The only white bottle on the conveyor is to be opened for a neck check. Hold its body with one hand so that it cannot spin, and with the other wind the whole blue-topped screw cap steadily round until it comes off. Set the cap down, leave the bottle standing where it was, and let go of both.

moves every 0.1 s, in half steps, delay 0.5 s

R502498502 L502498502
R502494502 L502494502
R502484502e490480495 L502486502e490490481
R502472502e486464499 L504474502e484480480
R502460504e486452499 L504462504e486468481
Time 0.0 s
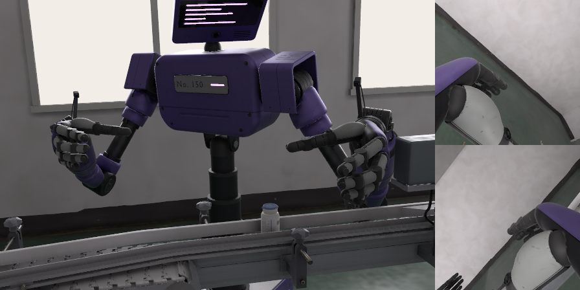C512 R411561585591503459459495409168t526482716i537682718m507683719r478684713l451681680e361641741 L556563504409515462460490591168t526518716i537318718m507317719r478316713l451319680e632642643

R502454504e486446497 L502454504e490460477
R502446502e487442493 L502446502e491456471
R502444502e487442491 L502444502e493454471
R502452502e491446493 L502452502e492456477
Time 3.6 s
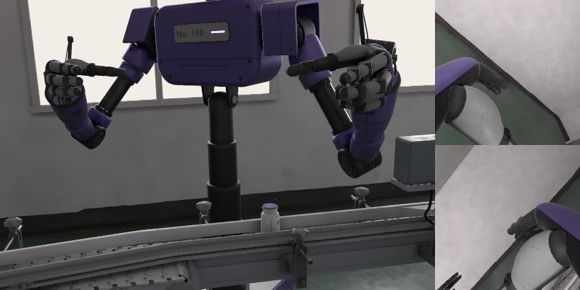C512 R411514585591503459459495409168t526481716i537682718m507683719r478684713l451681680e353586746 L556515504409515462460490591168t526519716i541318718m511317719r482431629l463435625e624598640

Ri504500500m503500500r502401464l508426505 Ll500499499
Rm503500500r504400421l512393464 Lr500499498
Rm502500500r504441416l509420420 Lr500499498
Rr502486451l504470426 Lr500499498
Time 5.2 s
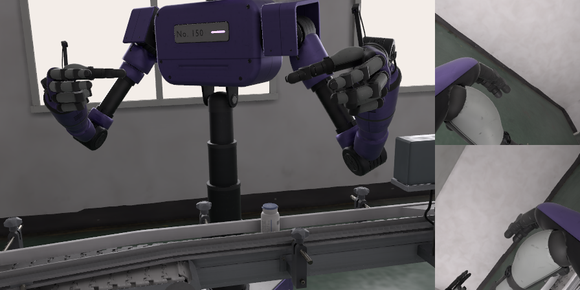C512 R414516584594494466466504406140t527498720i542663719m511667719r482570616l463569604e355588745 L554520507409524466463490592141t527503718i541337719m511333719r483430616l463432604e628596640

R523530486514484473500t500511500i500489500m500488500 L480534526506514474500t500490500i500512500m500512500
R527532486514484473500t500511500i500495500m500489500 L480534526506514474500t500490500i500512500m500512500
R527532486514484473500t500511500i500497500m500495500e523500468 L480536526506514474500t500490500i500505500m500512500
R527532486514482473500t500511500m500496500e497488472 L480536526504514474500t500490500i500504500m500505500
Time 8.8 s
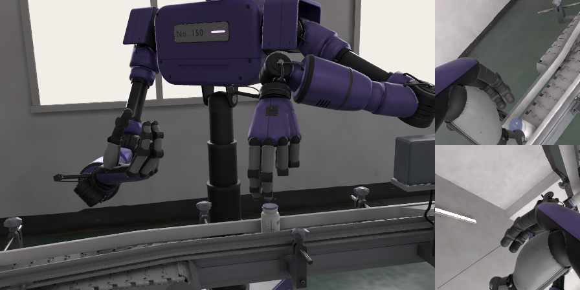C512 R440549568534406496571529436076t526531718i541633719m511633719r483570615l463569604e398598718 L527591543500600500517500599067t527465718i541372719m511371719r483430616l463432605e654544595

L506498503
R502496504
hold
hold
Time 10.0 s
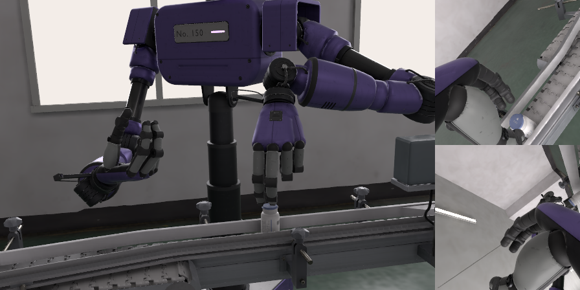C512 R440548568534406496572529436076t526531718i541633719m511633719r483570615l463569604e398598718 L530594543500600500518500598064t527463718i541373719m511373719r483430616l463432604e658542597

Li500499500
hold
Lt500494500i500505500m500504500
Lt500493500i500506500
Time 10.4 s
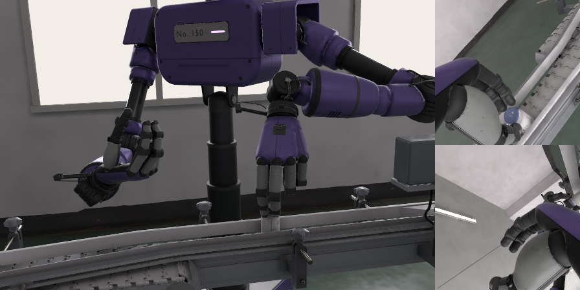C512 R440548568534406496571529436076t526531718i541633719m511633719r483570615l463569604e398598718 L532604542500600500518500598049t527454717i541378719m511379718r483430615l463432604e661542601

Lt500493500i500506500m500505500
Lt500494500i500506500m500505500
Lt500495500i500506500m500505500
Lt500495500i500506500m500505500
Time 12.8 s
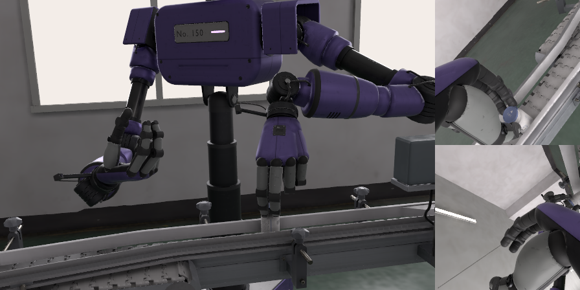C512 R440548568534406496571529436076t526531718i541633719m511633719r483570615l463569604e398598718 L532604543500600500517500598031t526447717i541388719m511390719r483429602l462429593e661542602

L501380508498520500500i499506499e486480473
R502498502500500500500 L493384509498522500500e481482466
R502498502 L487396509498520502500
L485410509498518502500e475482462
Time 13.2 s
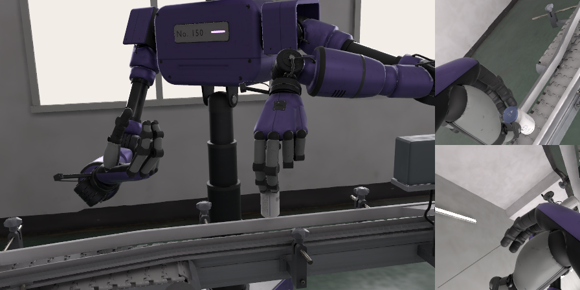C512 R440548568534406496572529436076t526531718i541633719m511633719r483570615l463569604e398598718 L532587543500600498527502596031t526447717i541388719m511390719r483427599l461427589e665529598

L481416510498520502500e468502459
L475420512498524504500e454534458
L465422513495526506500e432560450
L456424516495532506500e432550448
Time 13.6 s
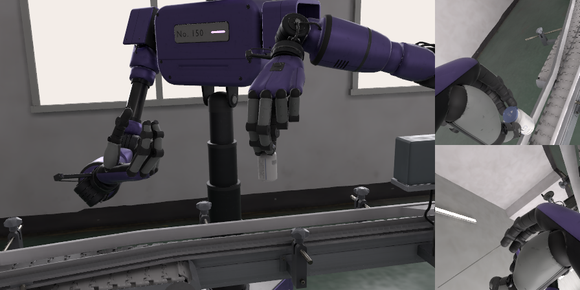C512 R440548568534406496572529436076t526531718i541633719m511633719r483570615l463569604e398598718 L530559544500600494544506590030t526447718i541389720m510391719r482425598l461427589e666519594

L442422521493542507500e432528448
L430422524493548509500e429526445
L419430527493550511500e419534445
L409442528495550514500e406544445
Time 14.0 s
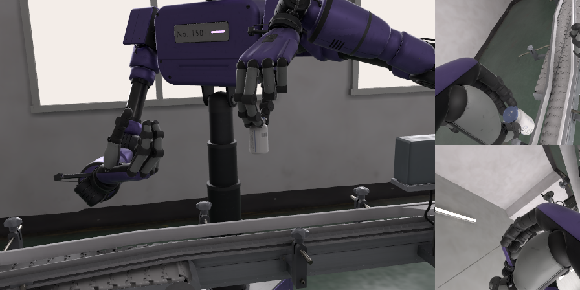C512 R440548568534406496572529436076t526531718i541633719m511633719r483570615l463569604e398598718 L524542545498600492558508581030t526447718i541389720m510391719r482425598l461427589e661517588

L401454531495552516500e394552448
L394464535497552516500e388556452
L390468536497550516500e384552455
L389470534496550518500e379550463
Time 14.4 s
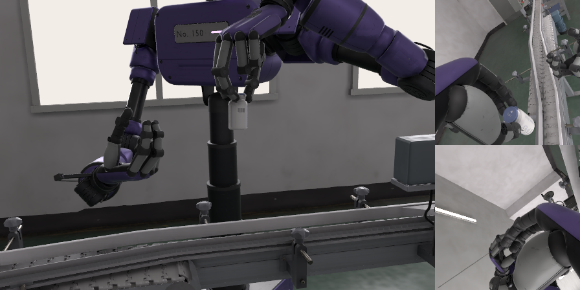C512 R440548568534406496572529436076t526531718i541633719m511633719r483570615l463569604e398598718 L512528549494599488577512562030t526447718i541389720m510391719r482425598l461427589e649521578

L391472534498550518500e376550471
L395476533500548518500
L401484529500544518500
L415504525501536516500
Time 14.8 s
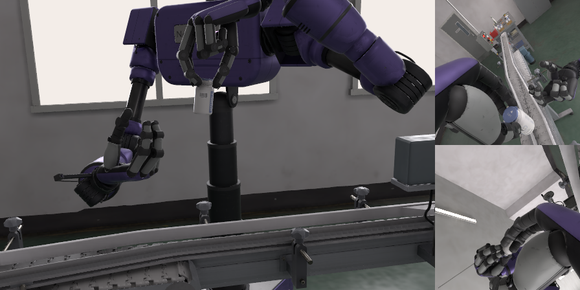C512 R440548568534406496572529436076t526531718i541633719m511633719r483570615l463569604e398598718 L491518555485598489594518528030t526447718i541389720m510391719r482425598l461427589e628527566

L436532518501524512500
L457552512501514510500
L473556510501508510500
L481550506501506508500
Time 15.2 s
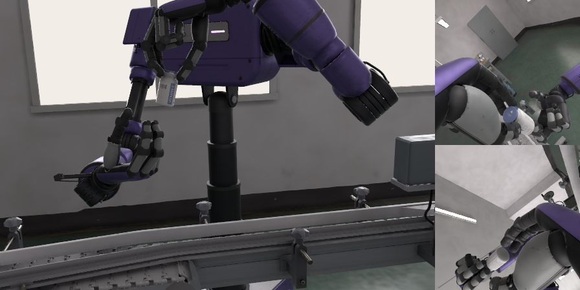C512 R440548568534406496572529436076t526531718i541633719m511633719r483570615l463569604e399598718 L464512563473596497596526486030t526447718i541389720m510391719r482425598l461427589e602533558

L486540505
L492526503500502502500
L498510504
hold
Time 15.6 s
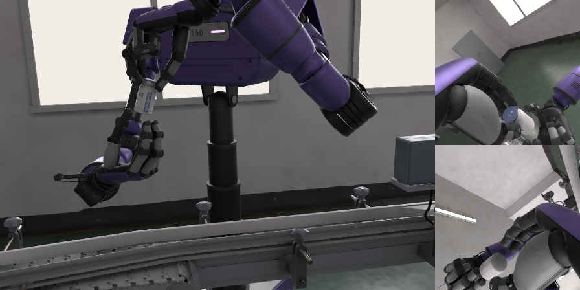C512 R440548568534406496572529436076t526531718i541633719m511633719r483570615l463569604e399598718 L451520566469595503590531469030t526447718i541389720m510391719r482425598l461427589e589540558

Lt501492498i499506498m501503499
Lt501493498i499505498
hold
hold
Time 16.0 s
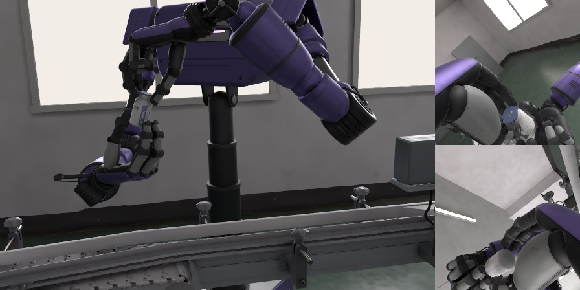C512 R440548568534406496572529436076t526531718i541633719m511633719r483570615l463569604e398598718 L448528566466594504588533467030t526447718i541389720m510391719r482425598l461427589e590547562

L500496504m500502499
hold
hold
hold
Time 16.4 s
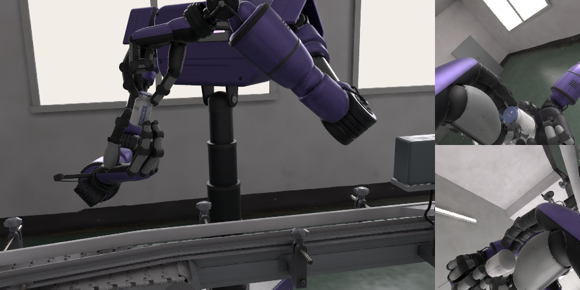C512 R440548568534406496572529436076t526531718i541633719m511633719r483570615l463569604e399598718 L448528567466594504588533467031t526447718i541389719m511391719r482425598l461427589e590547562

Rt500504500i500497500m500497500 L502498502
Rt500505500i500495500m500495500
Rt500505500m500495500
Rt500504500i500496500m500495500
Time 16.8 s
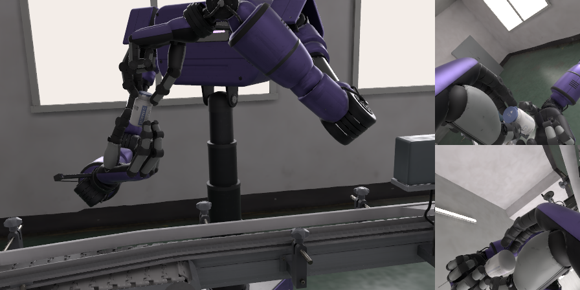C512 R440548568534406496572529436076t526531718i541633719m511633719r483570615l463569604e399598718 L448527567466594504588533467031t526447717i541389719m511391719r482425598l461427589e590547562

Rt500504500i500496500m500495500
Rt500504500i500496500m500495500
Rt500504500i500496500m500495500
Rt500504500i500496500m500495500
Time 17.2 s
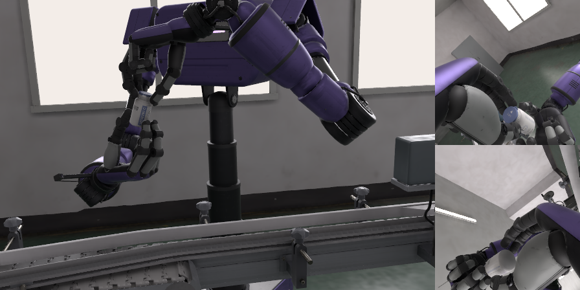C512 R440548568534406496572529436070t526534718i541630719m511630719r483570615l463569604e399598718 L448528567466594504588533467031t526447717i541389719m511391719r482425598l461427589e590547562

Rt500504500i500496500m500495500
Rt500504500i500496500m500495500
Rt500505500i500496500m500495500
Rt499505500i500496500m500495500
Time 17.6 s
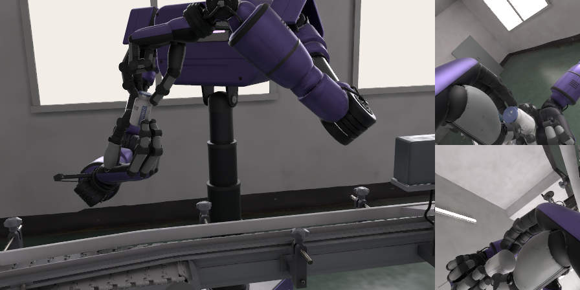C512 R440548568534406496572529436059t527539718i541625719m511624719r483570615l463569604e399598718 L448528567466594504588533467031t526447717i541389719m511391719r482425598l461427589e590547562

Rt499505500i500496500m499500500
Rt499500500i500496500m500501500
Ri500496500
Rt501508498i500498499m500495498l500500499
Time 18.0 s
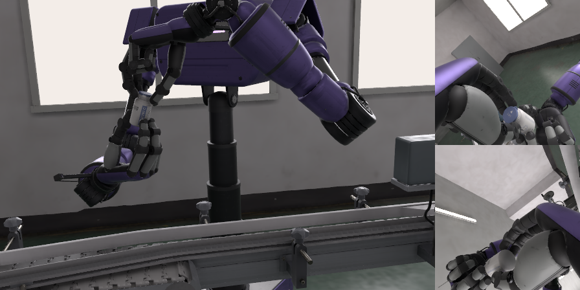C512 R440548568534406496572529436047t527544718i541619719m511617719r483570615l463569604e399598718 L448528567466594504588533467031t526447717i541389719m511391719r482425598l461427589e590547562

Rt502527493i499491497m499487495r500501496l500500496
Rt504542487i498483495m499481493r500500495l501501495
Rt504546484i497479494m499478492r500500495l502501496
Rr500500495l501501496
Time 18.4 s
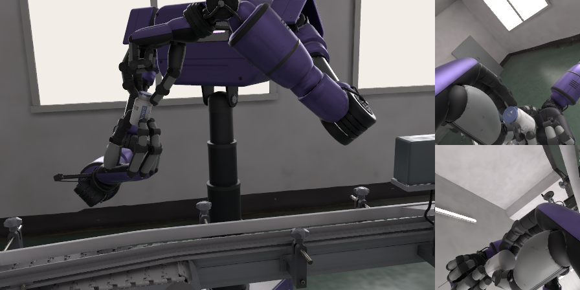C512 R440548568534406496572529436043t526546718i541615719m511617720r483570615l463569604e399598718 L448527567466594504588533467031t525447717i541389719m511391719r482425598l461427589e590547562

Rr500501495l501501496
Rr500501495l500501496
Ri497479493r500501495l500501496
Rr499501495l500501496 Lt502494499i500503499
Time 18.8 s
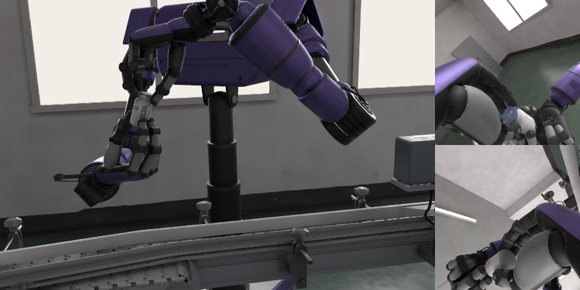C512 R440548568534406496572529436039t526549717i542614719m511615719r483571612l463569601e399598718 L448528567466594504588533467031t525447717i541389719m511391719r482425598l461427589e590547562

Rr499501495l500501496 Lt501498500i500501500m500501500
Lt500501500i500499500m500499500l500500501
Rr500502497l500502497 Lt500502500i500498500m500498500l500500501
Lt500503500i500497500m500496500l501500500
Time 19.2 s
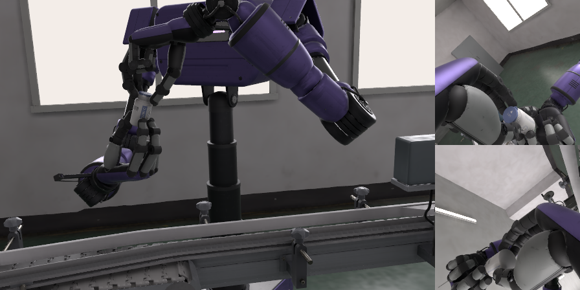C512 R440548568534406496572529436038t526550717i542614719m510615719r483571606l463571596e399598718 L448528567466594504588533467031t525447717i541389719m511391719r482425598l461427589e590547562

Lt500504500i500496500m500496500l501500500
Rr499503499 Lt501506500i500494500m500492500r500500505l501501503
Lr500504510l502505506
Li500497500r500502506l502504510
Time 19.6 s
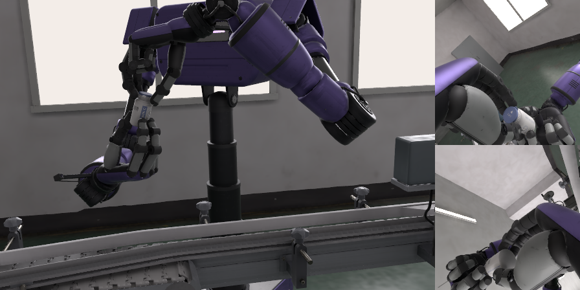C512 R440548568534406496572529436038t526550717i542614719m510615719r482572600l462572591e399598718 L448528567466594504588533467032t525448718i541388719m511390719r482425598l461427589e590547562

Lr501503509l500501506
Lr501502508l500500505
L500498500r501503506l500500503
Lr499500503l501500503
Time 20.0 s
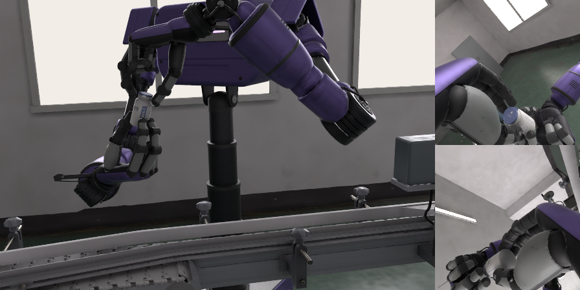C512 R440548568534406496572529436038t526550717i542614719m510615719r482575598l461574589e399598718 L448527567466594504588533467045t526454718i541382719m511383719r482425601l461428591e590547562

L500496500r499500502l501500503
hold
L502498502i500499500l501501502
hold
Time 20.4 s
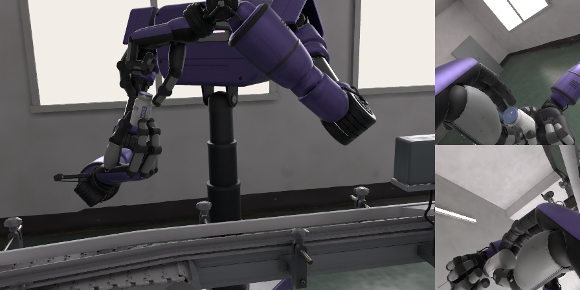C512 R440548568534406496572529436038t526550717i542614719m510615719r482575598l461574589e399598718 L448527567466594504588533467049t526456718i541381719m512380719r483429612l461431599e590547562

Lt500497500i500502500m500503500
Lt500495500i500504500m500505500
Lt500495500
Lt500496500i500504500m500505500
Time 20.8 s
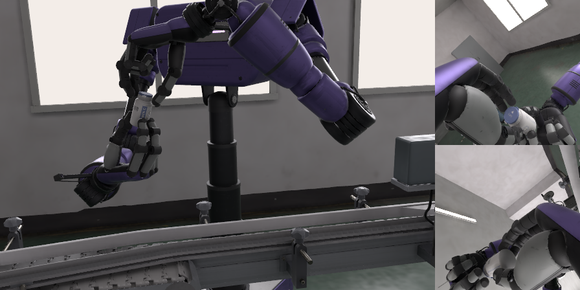C512 R440548568534406496572529436038t526550717i542614719m510615719r482575598l461574589e399598718 L447527566466594504588533467049t526456718i541381719m511380719r482430615l462431603e589547561

Lt500496500i500504500m500505500
Lt500496500i500504500m500505500
Lt500501500i500504500m500505500
Li500504500m500505500
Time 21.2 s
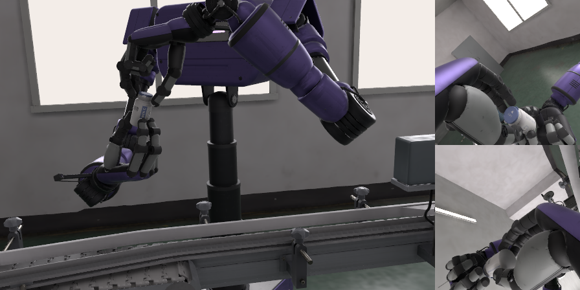C512 R440548568534406496572529436038t526550717i542614719m510615719r482575598l461574589e399598718 L447528566466594504588533467044t526453718i542382719m511383719r482430616l463432604e590547562

Li500499500m500505500
Rt504543485i496478493m500478491 Lt500495499i499500500m499500500
Lt501489498i499503499m499502499r500499496l501499497
Lt501487497i499505499m499503498r500500495l501499495
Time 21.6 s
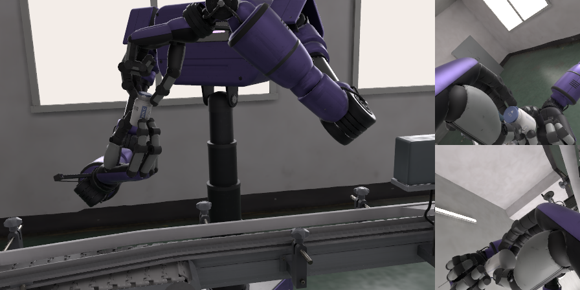C512 R440548568534406496572529436038t526550717i542614719m510615719r482575598l461574589e399598718 L447528566466594504588533467033t526449718i542387719m511390719r482430616l463432604e590547562

Lt501491498m500504498r500500495
Lt501490498i500505499m500505498r500500495l501499496
Lr500499495l501499496
Lr500499495l501499496
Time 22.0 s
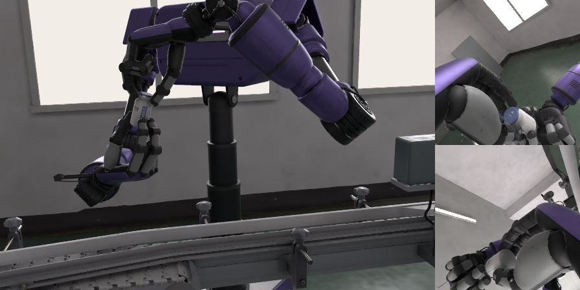C512 R440548568534406496572529436038t526550717i542614719m511615719r482575598l461574589e399598718 L447527566466594504588533467033t526449718i541388719m511393720r482430616l463432604e589547562

Lr500499495l500499496
Lt501486496i499507498m500506497r500499495l500499496
Lt502475493i498512496m500511495l500499497
Lt503464488i497518494m499516493r499498497l500499497
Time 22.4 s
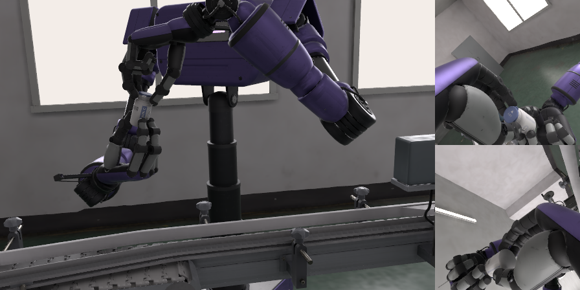C512 R440548568534406496572529436038t526550717i542614719m511615719r482575598l461574589e399598718 L447528566466594504588533467030t526448717i541389719m511393719r483430610l463430599e590547562

Lt503463488m499517493r499498497l500499498
Lt504462487i497519494m499518492l500499498
Lt504460486i497520494m499519492r500498498
Lt504457484i497522493m499521491r500498498
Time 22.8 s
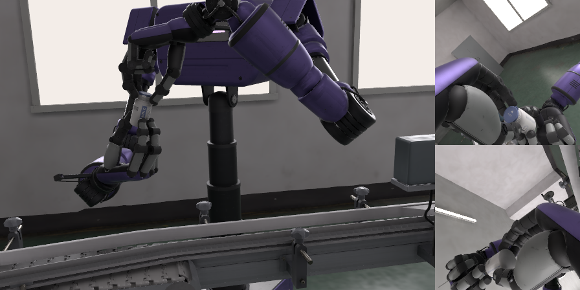C512 R440548568534406496572529436038t526550717i542614719m511615719r482575598l461574589e399598718 L447528566466594504588533467030t526447717i542389719m511393719r483429602l462429592e590547562

L502496502500498500500
L502496502504488500500m499520491r499499499
L504496504510474501500
L504498504512466499500
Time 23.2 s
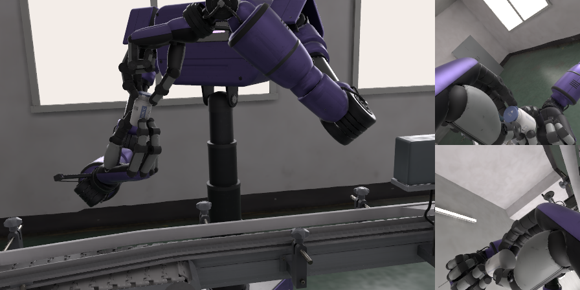C512 R440548568534406496572529436038t526550717i542613719m511615719r482575598l461574589e399598718 L447528566466594504588533467028t526446717i542390719m511394719r482427599l461427590e590547562

L504496502512462499500
L502496502512462499500t510457484r500499499e497512506
L502498502512466499500
L504498504510466499500
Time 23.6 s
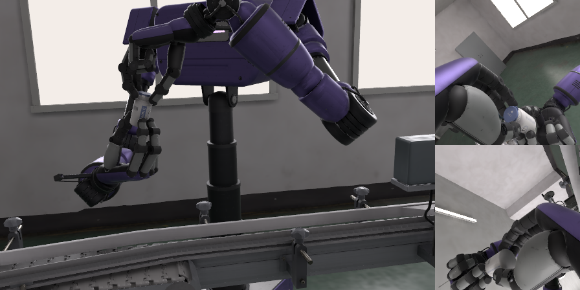C512 R440548568534406496572528436038t526550717i542614719m511615719r482575598l461574589e399598718 L447528566466594504590534474027t525446717i542391719m510394719r482425598l461427589e590547562

L504496502510468499500t515458485m499523490
L504496504506478499500t517458485
Rt496544484m500481492
L502498502t520458485i495519493
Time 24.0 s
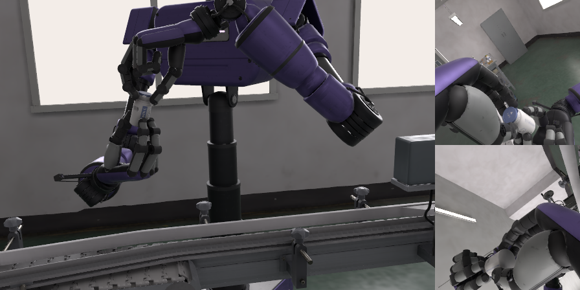C512 R441548568534406496572529437038t530550717i542614719m511614719r482575598l461574589e398598718 L448528566466594505594534504026t519445717i543392719m510392719r482425598l461427589e595548563

hold
Rt494543485
L504496502504488498500t521458485i494520493
Rt493543485 L504498502508476497500
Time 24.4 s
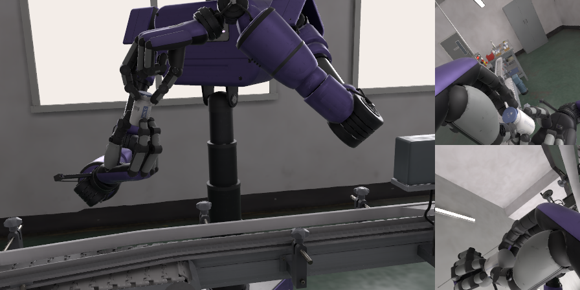C512 R441548568534406496573529438038t533550718i541615719m511613719r482575598l461574589e398598718 L448527566465593504591533523025t517444716i543393719m510392719r482425598l461427589e596550564

L504498504510474497500t523457484
L502498504510474497500
Rt492543485 L502498504508476497500
L502496504508478497500t524457484i496522492m500519491
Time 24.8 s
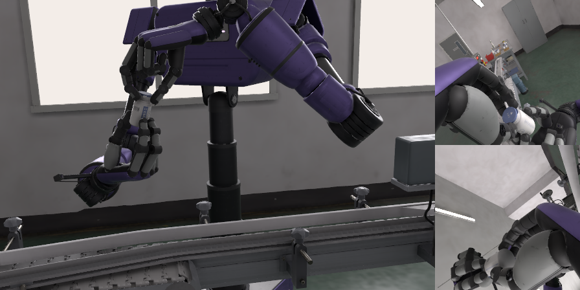C512 R441548568534406496573529438038t533550717i541615719m511613719r482575598l461574589e398598718 L448528566465594504592533523025t517444716i543393719m510393719r482425598l461427589e595549564

L501496506506484497500
Rt490543485
Lt526457483i494523491m499517492
hold
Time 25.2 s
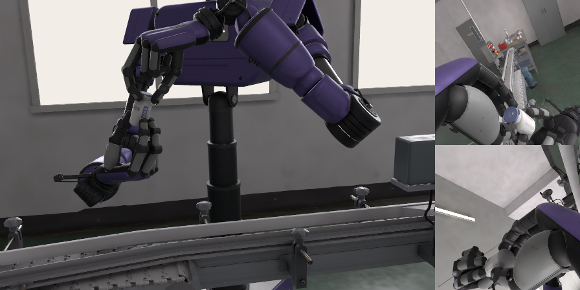C512 R441548568534406496573529438038t532550717i541615719m511613719r482575598l461574589e398597718 L448528566465593504587531539024t517444716i542392719m510396718r482425598l461427589e594550564

hold
Rt489543485 L504498504504488496500t527458484i495525491
L504498504508480497500
Rt488543485m500482493 L501496506510478499500
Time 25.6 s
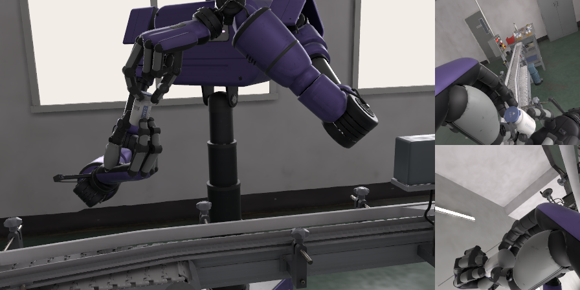C512 R440548569534406497574528439038t532550717i541615719m510613719r482575598l461574589e398597717 L448528566465594504583529547023t518444716i543391719m510397717r482425598l461427589e592550563

L501498506508480497500t529458483i494526490m500516493
Rt505546484m499478491 L499496506506486497500t524461484i493532488m501499502
Lt524463485i493534488m501494504
hold
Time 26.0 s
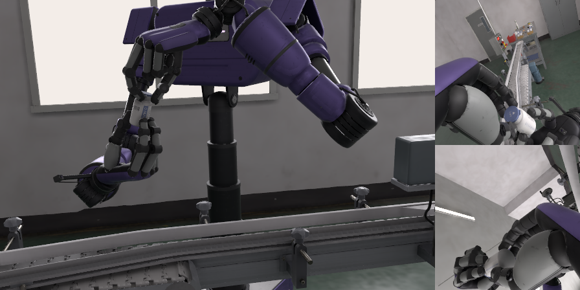C512 R441548568533406497574528439038t532550717i541615719m510613719r482575598l461574589e398597717 L448528566465594503582528550023t518443716i543390719m509397717r482425598l461427589e591549563

hold
Lm500501500
hold
hold
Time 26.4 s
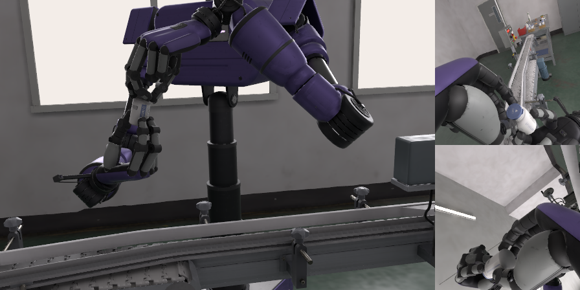C512 R440548569533406497574527438038t529549718i541614719m510613719r482575598l461574589e398597717 L448528566465594504576526560013t522438715i542386720m510411712r482425598l461427589e588549563

L502498502500500500500t523462484m500499500
hold
L502498504t523464485i495532488m500505496
hold
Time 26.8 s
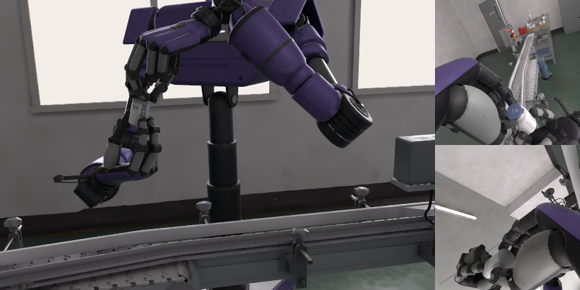C512 R440548569533406497573527438038t532549718i541615719m509612719r482575598l461574589e399597717 L448528566466594504576525560016t524439716i541386720m510408714r482425598l461427589e588549562

hold
Lt517469488i495528491m500501500
Lt508487496i498512497m500499501
Lt500501500i500499500m500498501l500500501
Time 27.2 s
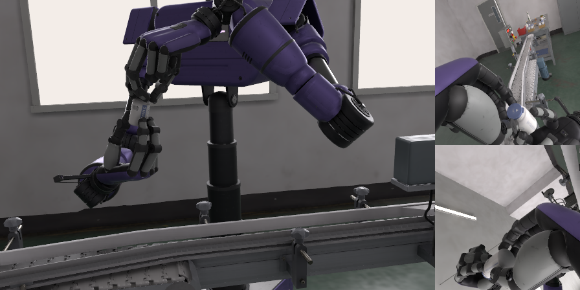C512 R440548568533406497573527438038t533549718i541615719m509612719r482575598l461574589e399597717 L449528565465594504576526559016t525439716i542386720m510407714r482425598l461427589e589549563

Lt501502500i500498500m500497500r501500500l499500500
Lt502503500i500497500m500496500
Lt503503500i500496500m500495501
Lt503512501i500491500m501479505r500500505l501500502
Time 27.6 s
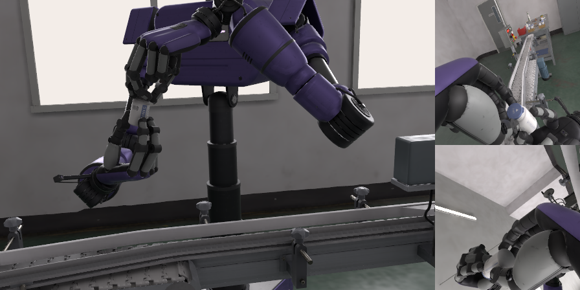C512 R440548568533406497573527438038t533549718i541615719m509611719r482575598l461574589e399597717 L449528565465594504576526559014t526440716i542386720m510413710r482425598l461427589e589549563

Rt503547484m500478491 Lt503520501i500487499m501472506r500502507l502504506
Lt502518501i500492499m501466506r500506508l503504511
Lt500508501i500499500m500482504r499503509l501502506
Rt505547483 Lt500500501i500504500m500495502r499500506l501500503
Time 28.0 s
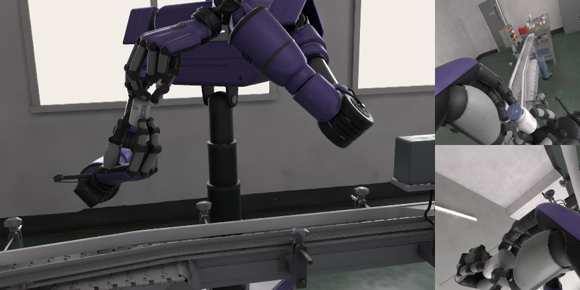C512 R440548568533406497572528437038t530549718i541614719m509612719r482575598l461574589e399598717 L449528565465594504576525560020t523443716i542383720m510410711r483425598l460427589e588549563

Lr499499506l501500503
Lt500498500m500503500l501500503
Lr500500503l500500503
Lr500501502l500500503
